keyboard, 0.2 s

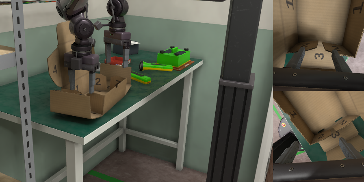R -65 316 1225, 0 100 -4, -68 3 74, 95. L -173 369 1051, -1 100 1, 94 1 -34, 64. Base. Camera 458, 1 33 94, 100 -4 0

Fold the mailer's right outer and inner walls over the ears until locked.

R> a2 r3 w16 k3 e12 l1 z15 L> z2
